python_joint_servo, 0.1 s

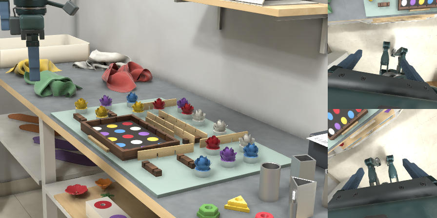R joints 132 27 -101 93 -53 97 -115, 404 -91 251, 0 0 -100, 0 -100 0, 110. L joints -15 136 49 103 140 -100 44, 340 238 308, 0 0 -100, 0 -100 0, 110. Torso joints 249. Base. Camera 392 -1282 514, 24 93 -29, 97 -24 2
right.servo_j([2.298, 0.474, -1.765, 1.630, -0.923, 1.688, -2.011])
right.gripper.move(0.110)
left.servo_j([-0.262, 2.376, 0.860, 1.793, 2.443, -1.747, 0.773])
left.gripper.move(0.110)
torso.move(0.249)
base.move(0.000, 0.000, 0.000)

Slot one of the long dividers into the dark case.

right.servo_j([2.296, 0.472, -1.765, 1.627, -0.923, 1.689, -2.012])
left.servo_j([-0.263, 2.377, 0.860, 1.791, 2.443, -1.748, 0.771])
base.move(0.039, -0.012, 0.050)
